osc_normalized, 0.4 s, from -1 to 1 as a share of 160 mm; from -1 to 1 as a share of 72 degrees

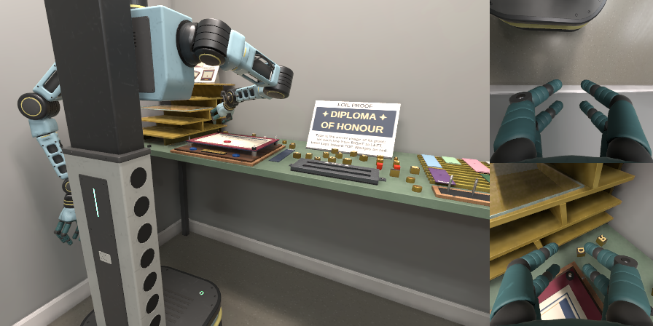R 584 32 915, 49 68 -55, 81 -59 0, 35, tips 18 -26 131, 19 26 131, -19 25 131, -19 -26 131. L -39 359 483, -19 0 -98, -98 0 19, 25, tips 18 21 131, 19 -21 131, -19 -21 131, -19 21 131. Base. Camera -582 -608 1074, 88 37 -29, 39 -92 2

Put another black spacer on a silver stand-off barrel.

[0.297, -0.426, -0.034, -0.040, 0.049, -0.266, 0.57, 0.000, 0.000, 0.000, 0.000, -0.001, 0.000, 0.000, 0.000, 0.000, 0.000, 0.005, 0.001, 0.000, 0.000, 0.000, 0.000, 0.000, 0.000, 0.54, 0.000, 0.000, 0.000, 0.000, 0.000, 0.000, 0.000, 0.000, 0.000, 0.000, 0.000, 0.000, 0.000, 0.000, 0.000]
